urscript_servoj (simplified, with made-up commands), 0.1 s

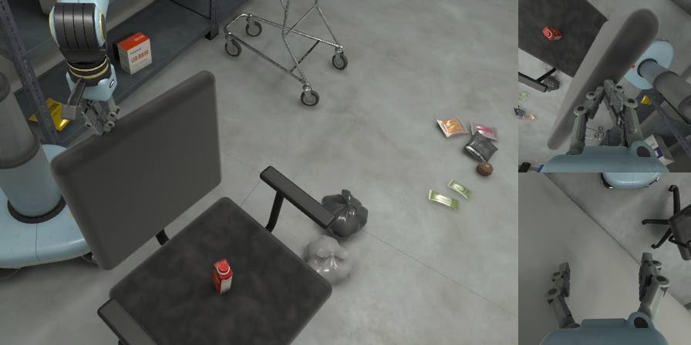R joints 28 0 81 0 -113 0, 505 -242 1047, -5 0 -100, 0 100 0, 104. L joints -4 17 107 18 -103 162, 339 325 966, -2 0 -100, -39 -92 0, 0. Torso joints 683. Camera 954 410 1622, -56 23 -80, 24 96 12
right: servoj([0.4930, -0.0002, 1.4211, 0.0003, -1.9668, 0.0000])
right: rq_move(0)
left: servoj([-0.0691, 0.3030, 1.8604, 0.3079, -1.7939, 2.8229])
left: rq_move(255)
set_torso([0.683])

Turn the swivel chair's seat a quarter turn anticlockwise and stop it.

right: servoj([0.4960, -0.0028, 1.4166, -0.0027, -1.9666, 0.0003])
left: servoj([-0.0481, 0.2796, 1.8285, 0.2779, -1.7796, 2.8413])
